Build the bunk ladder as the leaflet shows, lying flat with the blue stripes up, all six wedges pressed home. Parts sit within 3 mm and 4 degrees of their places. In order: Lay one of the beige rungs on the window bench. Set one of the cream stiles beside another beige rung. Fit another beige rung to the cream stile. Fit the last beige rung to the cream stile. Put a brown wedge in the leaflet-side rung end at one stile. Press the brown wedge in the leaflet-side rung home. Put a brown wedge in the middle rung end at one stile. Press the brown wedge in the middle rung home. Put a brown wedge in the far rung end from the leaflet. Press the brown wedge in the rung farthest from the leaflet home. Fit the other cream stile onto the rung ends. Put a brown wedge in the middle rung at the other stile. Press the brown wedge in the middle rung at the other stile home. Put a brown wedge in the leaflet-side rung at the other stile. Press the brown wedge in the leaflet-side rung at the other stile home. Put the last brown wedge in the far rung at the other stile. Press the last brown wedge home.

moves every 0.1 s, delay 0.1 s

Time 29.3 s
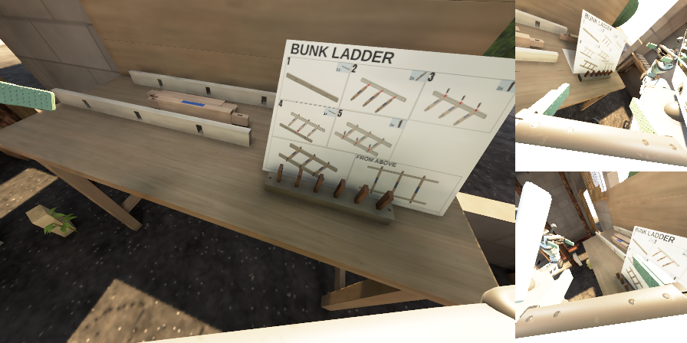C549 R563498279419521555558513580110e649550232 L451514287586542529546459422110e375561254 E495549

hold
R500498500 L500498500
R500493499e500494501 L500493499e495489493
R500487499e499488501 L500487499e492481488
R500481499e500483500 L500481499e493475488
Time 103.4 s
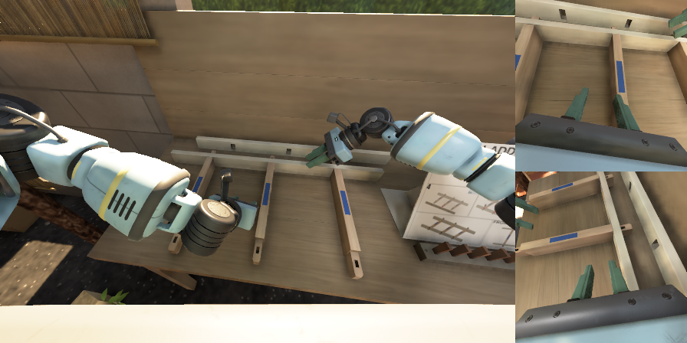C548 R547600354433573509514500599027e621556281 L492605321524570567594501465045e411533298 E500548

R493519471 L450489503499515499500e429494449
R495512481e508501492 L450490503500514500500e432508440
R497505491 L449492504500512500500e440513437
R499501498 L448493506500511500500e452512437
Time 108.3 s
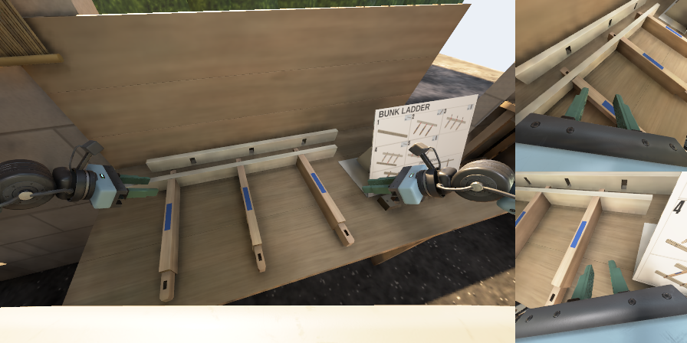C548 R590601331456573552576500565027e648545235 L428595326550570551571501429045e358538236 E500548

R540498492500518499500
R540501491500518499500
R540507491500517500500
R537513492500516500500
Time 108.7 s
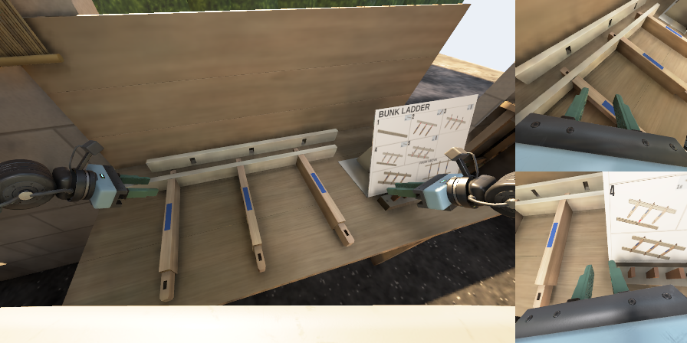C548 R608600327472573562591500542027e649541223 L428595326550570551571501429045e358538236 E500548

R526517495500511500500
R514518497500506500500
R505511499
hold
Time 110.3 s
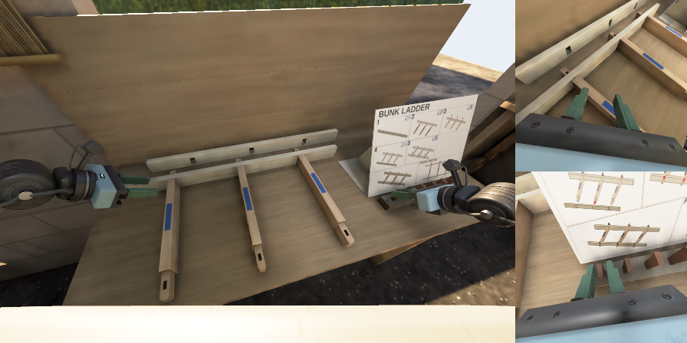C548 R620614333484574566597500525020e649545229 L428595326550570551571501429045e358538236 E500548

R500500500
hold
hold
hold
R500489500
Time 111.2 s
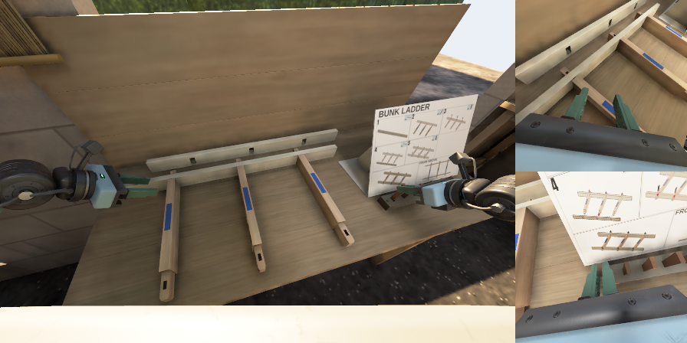C548 R618606333484574566597500524006e649543227 L428595326550570551571501429045e358538236 E500548

R454482506499500500500
R449488510e495505532
R448491514
R449493518499500500500
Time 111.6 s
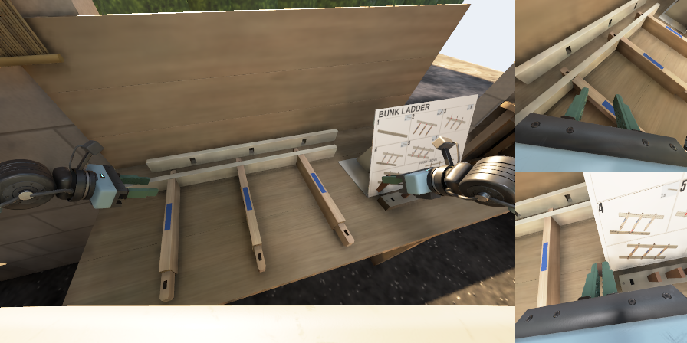C548 R600598336484574565597500524006e648545235 L428595326550570551571501429045e358538236 E500548

R450497520
R453498525499500499500
R455500529e474506550
R457500533499500499500
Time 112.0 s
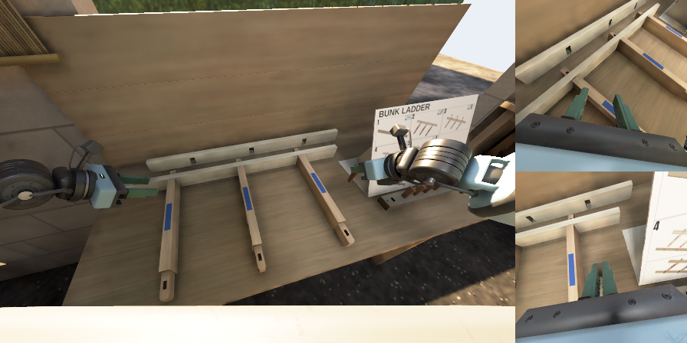C548 R576595347484575564597500524006e638549261 L428594326550570551571501429045e358538236 E500548

R459501535
R462503537499499500500
R464503539499499500500
R464502539
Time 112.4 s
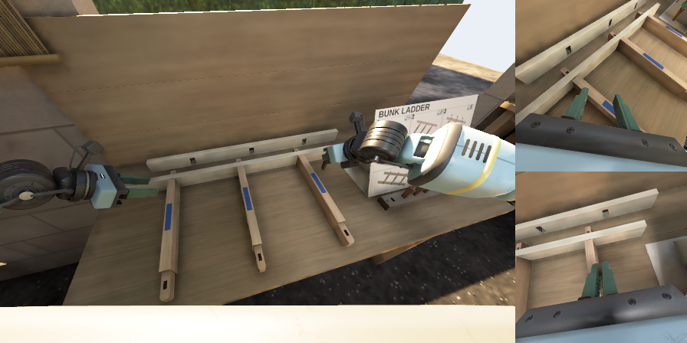C548 R560596360484577562597500525006e627551276 L428595326550570551571501430045e358538236 E500548

R465502536499500500500e460500532
R471502527e467497524
R480502518e477499515
R490501508e488501507
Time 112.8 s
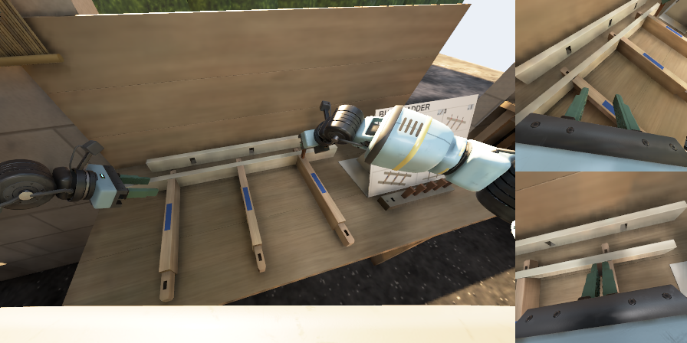C548 R545597376484578561597500525006e608551290 L428595326550570551571501429045e358538236 E500548

R497500502e496501502
Re500501500
R501500500500500499500
hold
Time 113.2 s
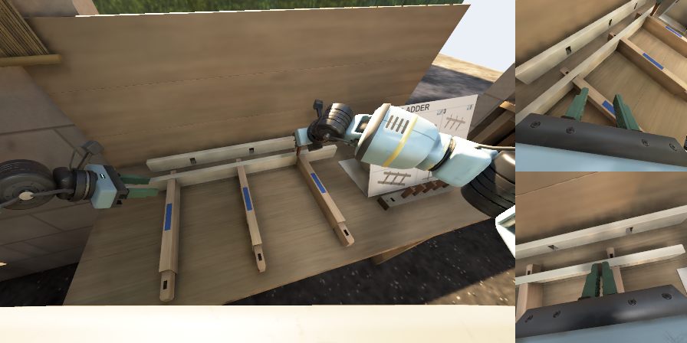C548 R543598378484578561597500525006e607552291 L428595326550570551571501429045e358538236 E500548

hold
R502501511
R505501523500501501500
R506501530500502501500
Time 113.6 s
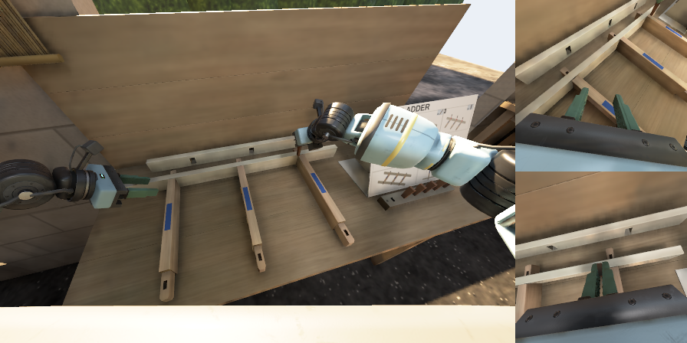C548 R544597380485578561597499525006e606552292 L428594326550570551571501429045e358538236 E500548

R506503530
R504508520
R502514508501501500500
R501514501
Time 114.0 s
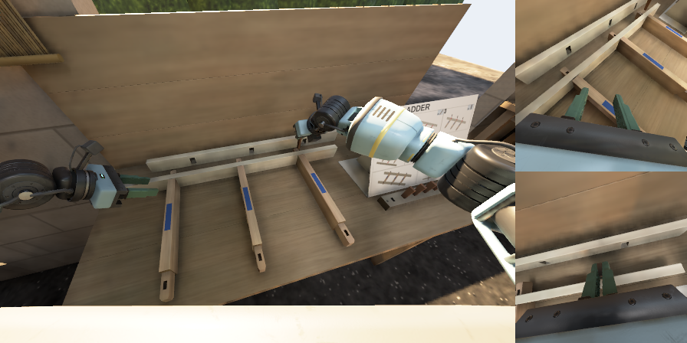C548 R546599391485578561597500523006e599553295 L428595326550570551571501429045e358538236 E500548

R500512499
R500512499
R500513499
R501516498
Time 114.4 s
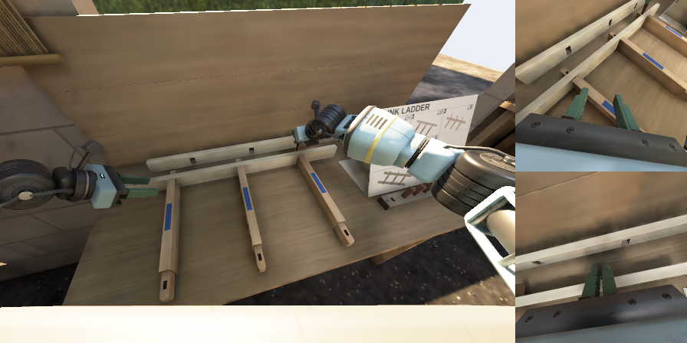C548 R546605391485577562597500523006e598556295 L428595326550570551571501429045e358538236 E500548

R501517498
R501513499499500500500
hold
hold
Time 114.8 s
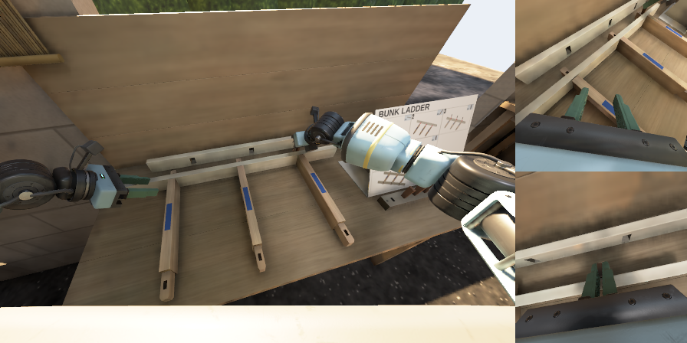C548 R546609391485577562597500523006e598558294 L428595326550570551571501429045e358538236 E500548

hold
R500502500499500500513
R500500500
R500494500
R499485501
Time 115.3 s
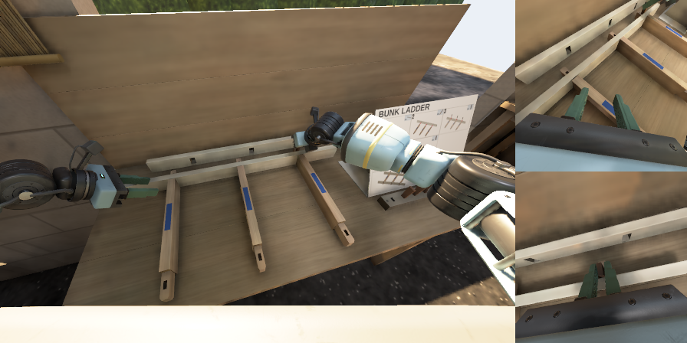C548 R546610391485578561597501523019e598558294 L428595326550570551571501429045e358538236 E500548

R500482502
R500484502
R500490502
R500494501
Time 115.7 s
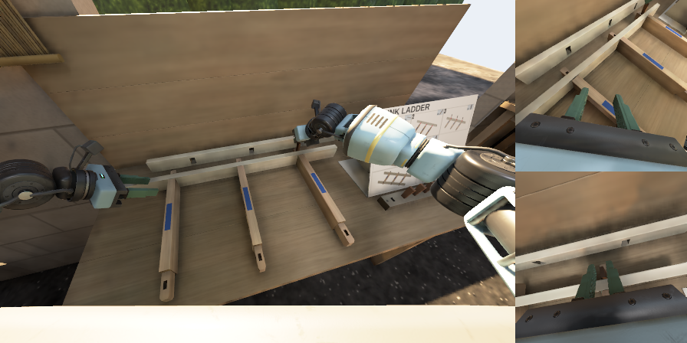C548 R546603391485578561597501523019e598555295 L428594326550570551571501429045e358538236 E500548

hold
R500499500
R500500500500500500481
hold
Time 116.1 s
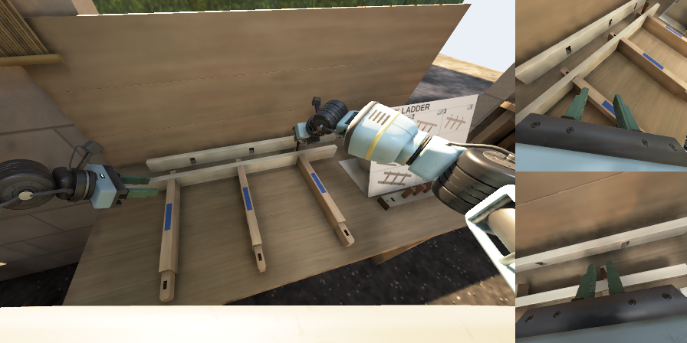C548 R546602391485578561597501523019e598555295 L428595326550570551571501429045e358538236 E500548

hold
hold
hold
R500504500
R500507500
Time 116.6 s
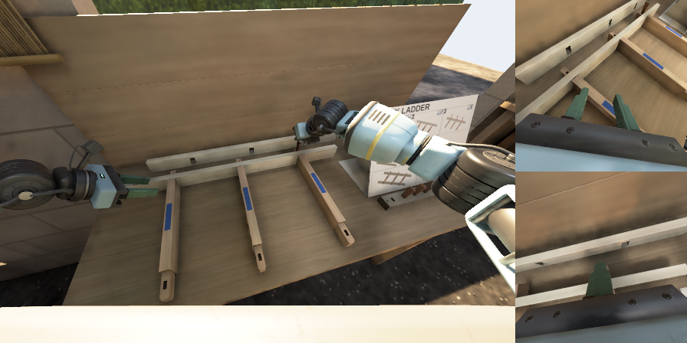C548 R546602391485578561597501523000e598555295 L428595326550570551571501429045e358538236 E500548

R501510497
R501511495
R501515495
R501517497e500503499
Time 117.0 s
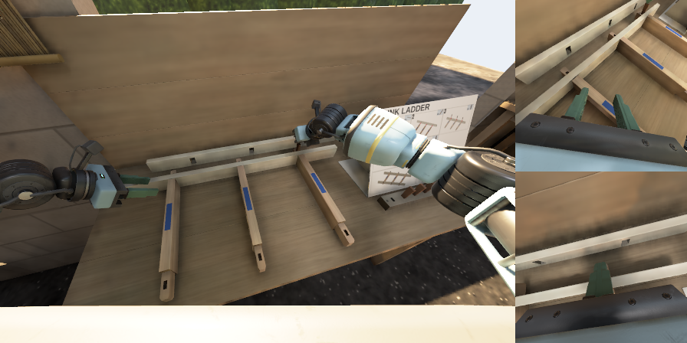C548 R546604391485577562597501523000e599556295 L428595326550570551571501429045e358538236 E500548

R501518498499500499500
R501515499
R501518499
R501522499
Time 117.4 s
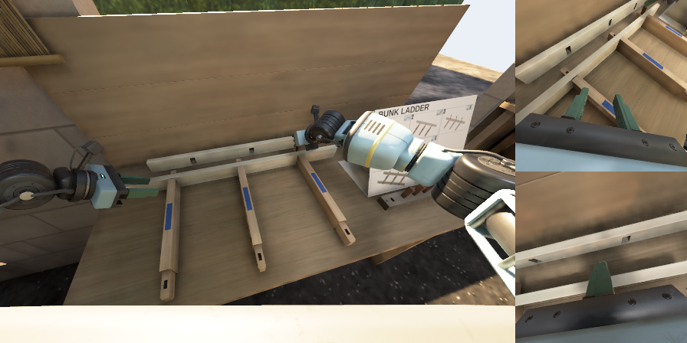C548 R546608391485576563597500523000e599557295 L428595326550570551571501429045e358538237 E500548

hold
R501522498
hold
hold
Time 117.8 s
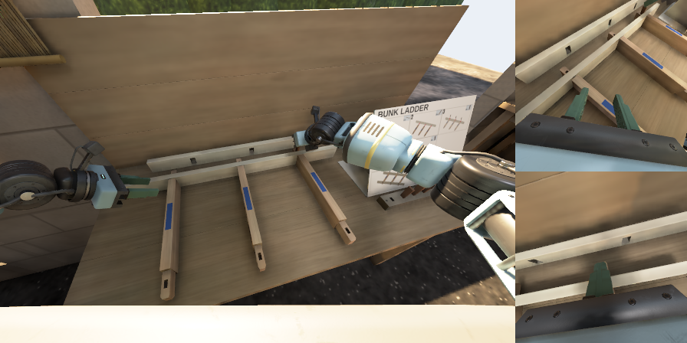C548 R546608391485575564597500523000e599558295 L428595326550570551571501429045e358538237 E500548

R501511498 L489500503
R501500498 L475500503
R502489494 L461500502
R504477488499500500528 L454500501499501500500
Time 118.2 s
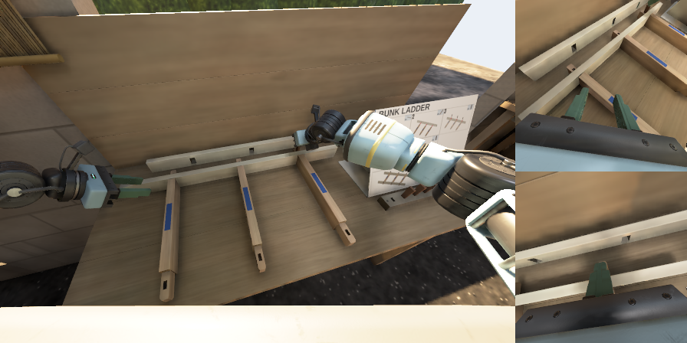C548 R547606389486578561597500523000e600556294 L418595326550570551571501429045e357541230 E500548

R510468476 L460500500
R518469466 L473500500
R525475460 L487501500
R530482458500500500500e543489470 L496501501
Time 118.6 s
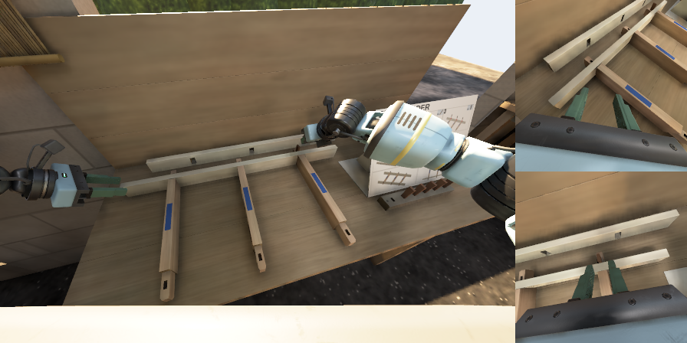C548 R552594378485577562597500523028e610552289 L406595326551571550570500429045e357543226 E500548

R535488458501500501500e543491465
R538493460e541494460 L500500500
R541497462500499500500e538495457
R543499464500499500500e535495454
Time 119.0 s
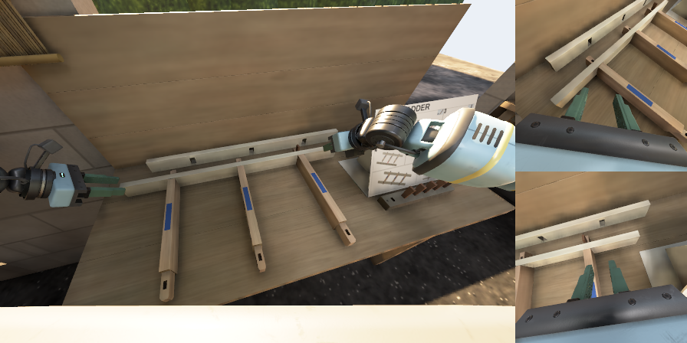C548 R567589361485576563597500523028e629548274 L405595327550571550570500429045e357543226 E500548

R545503466e531496452
R546502470501500501500e527495450
R547506472501500501500e523496449
R548508474e519494450
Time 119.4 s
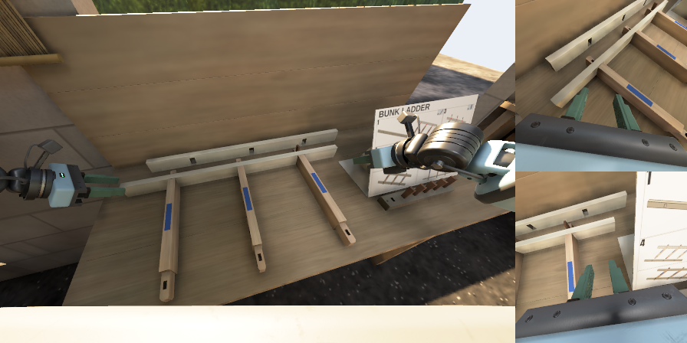C548 R587590346484575564597501523028e642546253 L405595326550571550570500429045e357543226 E500548

R549509476501499500500
R550510478
R550513480
R550515482
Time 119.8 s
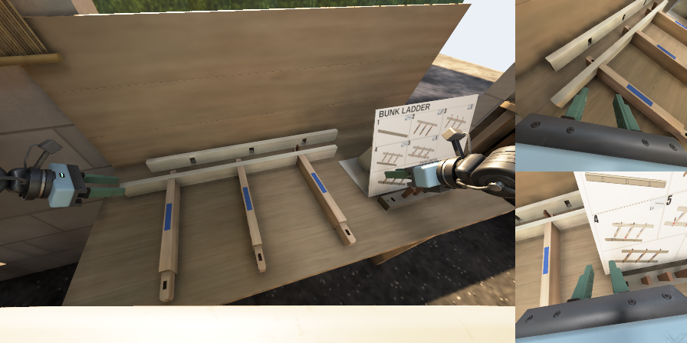C548 R611595335484574565597500524028e649542228 L405594326550571550570500429045e357543226 E500548

R549519485501500500500
R546522488
R533522491
R519519495500500500500
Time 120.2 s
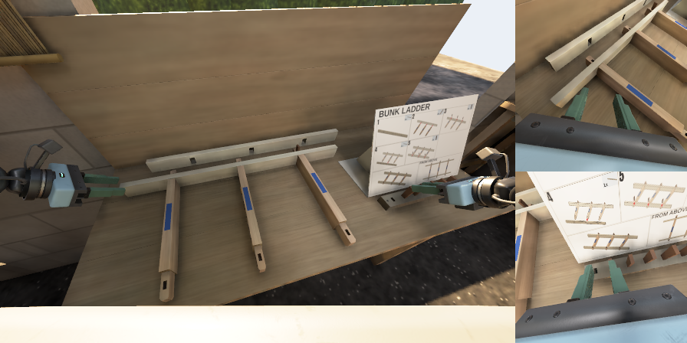C548 R629602329484573566597500524028e650541221 L405594326550571550570500429045e357543226 E500548

R509512498
R503504500
hold
hold
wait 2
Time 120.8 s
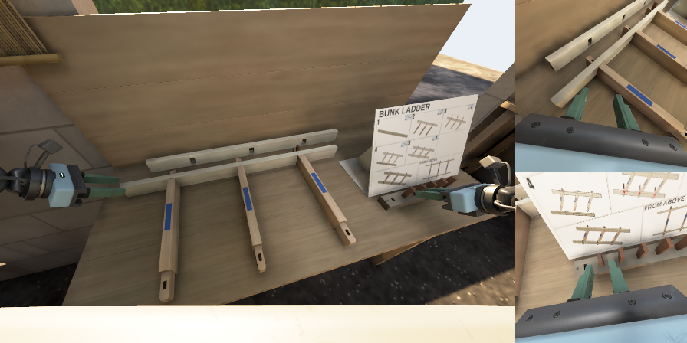C548 R632606329483573566597500524028e650541220 L405595326550571550570500429045e357543226 E500548

L501500500
hold
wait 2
R498505506500500500493
R496510511
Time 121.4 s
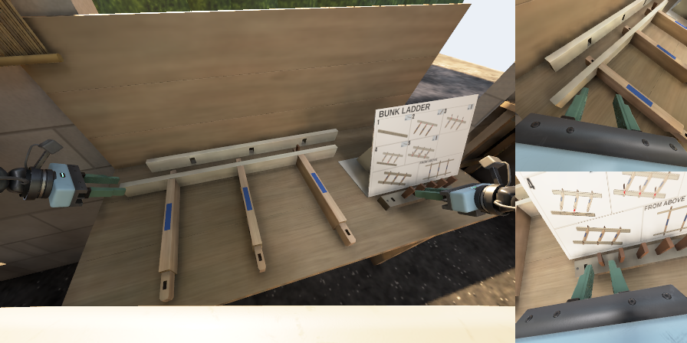C548 R632606329483573566597500524028e650541220 L405594326550571550570500429045e357543226 E500548

R496513513501500500500
R497512513
R497511511
R498508508
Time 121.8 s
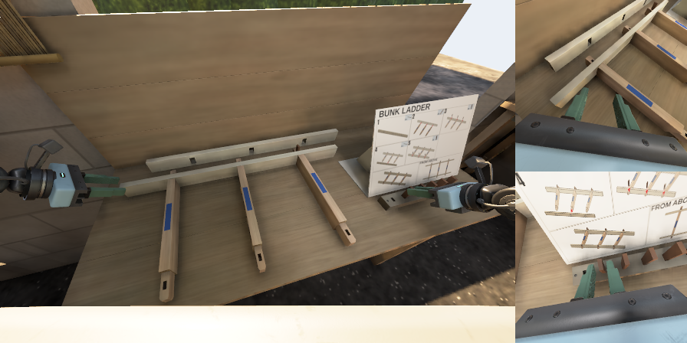C548 R630612334483573566597500524021e649544227 L405595326550571550570500429045e357543226 E500548

R499504504
hold
hold
R500500500500500500479
hold
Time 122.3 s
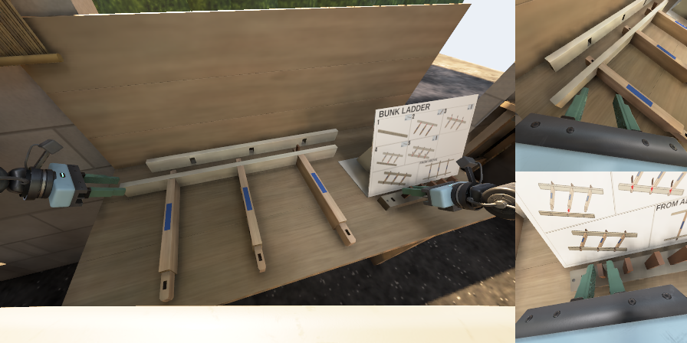C548 R630613336484573567597500524021e649545229 L405595326550571550570500429045e357543226 E500548

hold
hold
hold
hold
R500490500
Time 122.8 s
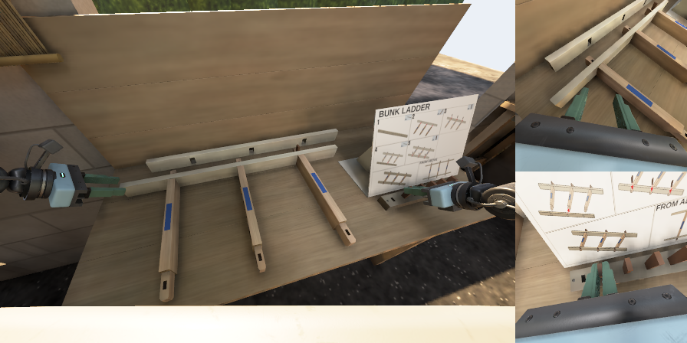C548 R630613336484573567597500524006e649545229 L405595326550571550570500429045e357543226 E500548

R499478500
R496468501
R489464502
R475464505
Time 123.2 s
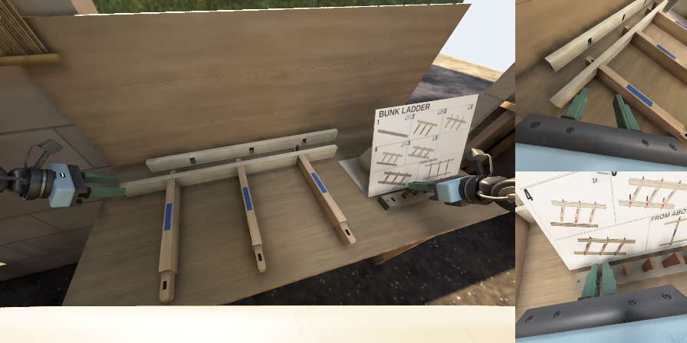C548 R629605336483573567597500524006e649543227 L405595326550571550570500429045e357543226 E500548

R462469507499500500500
R453477509 L500501500
R449484510
R446490510e494502532
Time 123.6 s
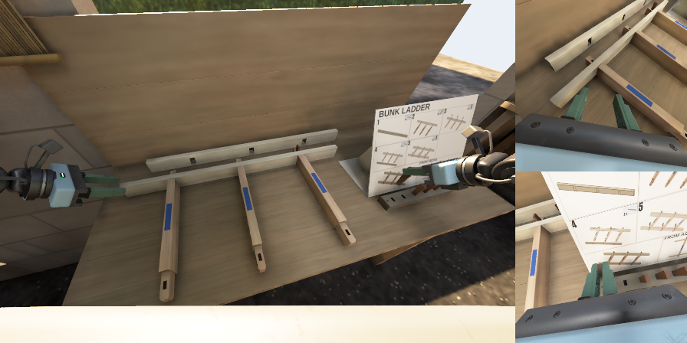C548 R615592339484573566597500524006e649543230 L405595326550571550570500429045e357543226 E500548

R446493510499499500500
R446495509
R445499509
R446500509
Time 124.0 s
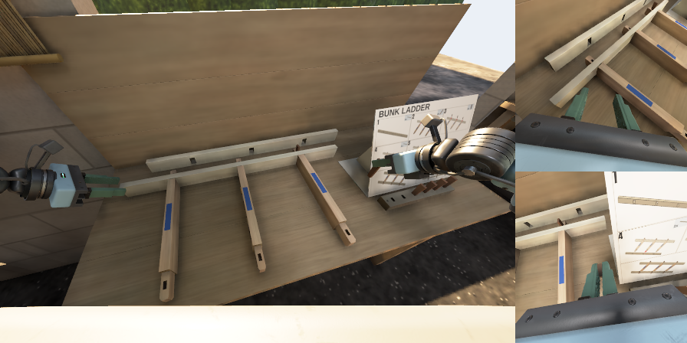C548 R588588344483574565597500525006e644545250 L406595326550571550570500429045e357543226 E500548

R446501509e478506543
R446502509499500500500e474505544
R446503510e470506544
R446504510e468506542
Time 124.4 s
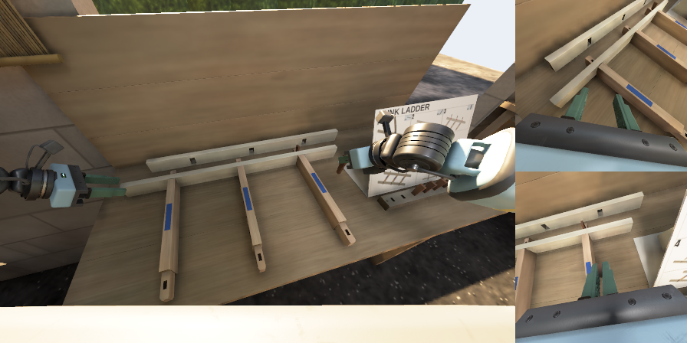C548 R564589348483575564597501525006e633548269 L405595326550571550570500429045e357543226 E500548

R446504509e464506540
R446504509500499499500e461506537
R446505509e457506535
R446506509e455506532
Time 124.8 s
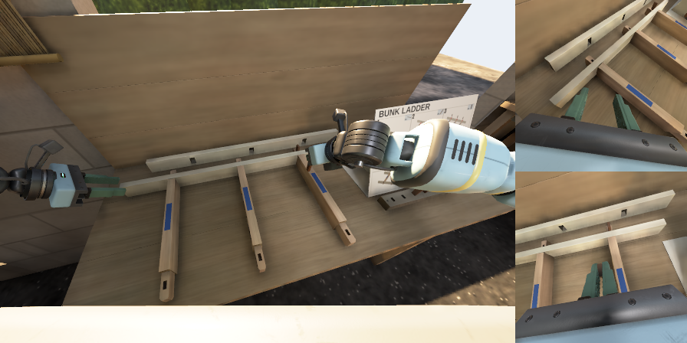C548 R543590352483575564597500525006e621550282 L406595326550571550570500429045e357543226 E500548

R446506509e454506528
R447506509499500500500e452505525
R447507509e451505521
R446507509e449504518
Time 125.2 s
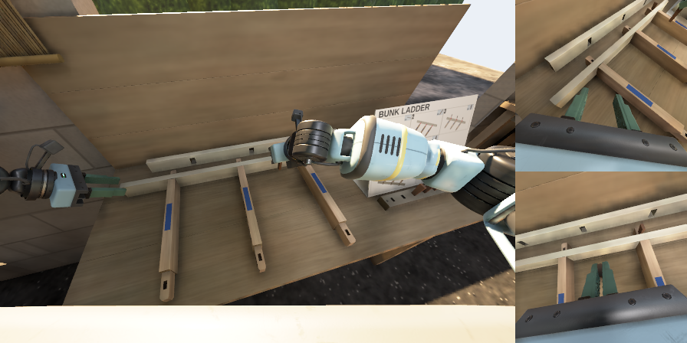C548 R520593356484576563597500525006e601552294 L406595326550571550570500429045e357543226 E500548

R446505509
R447506509 L500500500
R449506509
R460505507500499500500
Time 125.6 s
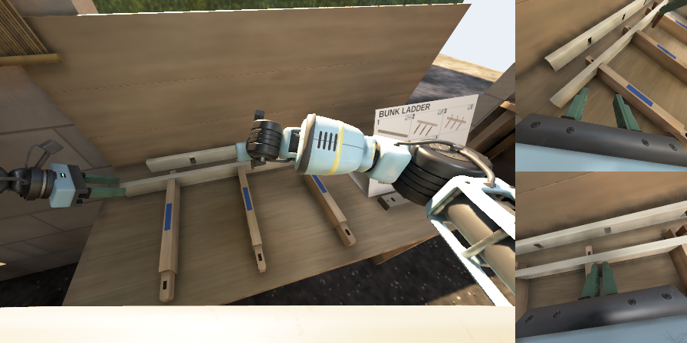C548 R496596360484576562597500525006e578554301 L406595326550571550570500429045e357543226 E500548

R473503505
R487501503
hold
R500500500
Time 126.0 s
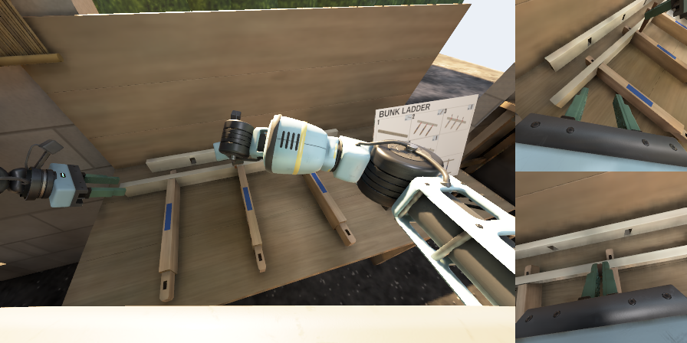C548 R483598363484577562597500526006e564555302 L406595326550571550570500429045e357543226 E500548

hold
R500500501
R502500511500501500500
R504500522499502500500
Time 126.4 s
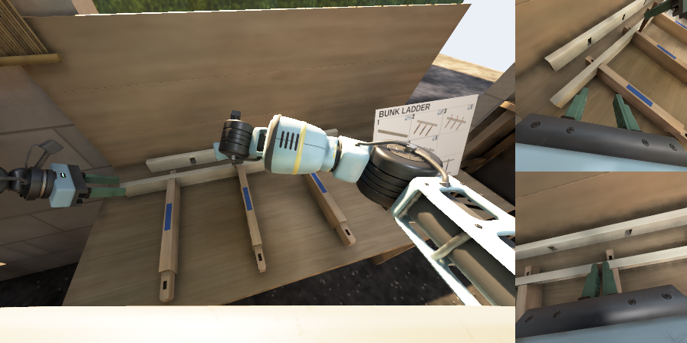C548 R483598364483577562597500526006e564555302 L406595326550571550570500429045e357543226 E500548

R505502529499503500500
R506504528
R504509518500501500500
R501514507
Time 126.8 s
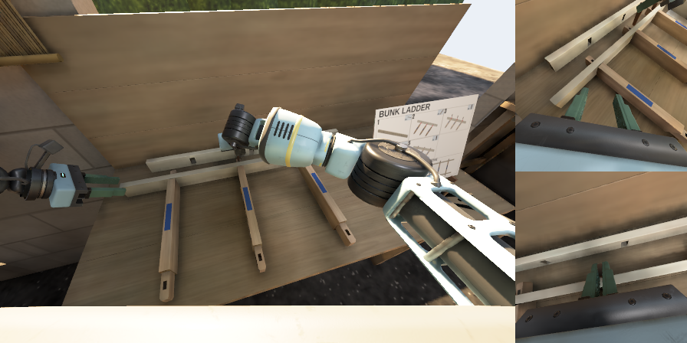C548 R486599375485577562597500522006e560555301 L406595326550571550570500429045e357543226 E500548

R500514501
R500511500
R500511499
R500514498
